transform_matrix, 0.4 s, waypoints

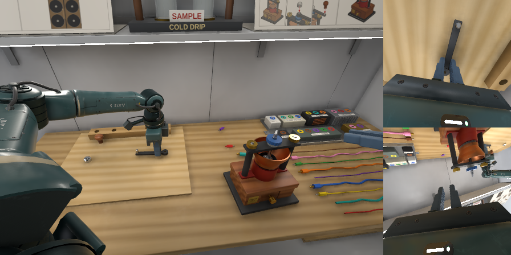R 560 -63 1009, 36 86 -37, -92 39 1, 14. L 447 441 787, -1 0 -100, 79 62 -1, 13. Base. Head 35 35. Camera 102 50 1255, 67 46 -58, 57 -82 0
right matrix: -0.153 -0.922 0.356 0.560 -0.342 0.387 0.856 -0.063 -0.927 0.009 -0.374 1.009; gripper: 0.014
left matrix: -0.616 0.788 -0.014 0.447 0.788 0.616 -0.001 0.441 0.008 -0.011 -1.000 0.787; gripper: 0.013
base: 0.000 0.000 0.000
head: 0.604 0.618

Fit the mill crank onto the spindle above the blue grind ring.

right matrix: -0.152 -0.922 0.356 0.560 -0.342 0.387 0.856 -0.063 -0.927 0.009 -0.374 1.009
left matrix: -0.228 0.974 -0.012 0.459 0.974 0.228 0.003 0.390 0.006 -0.011 -1.000 0.850; gripper: 0.000
head: 0.603 0.618
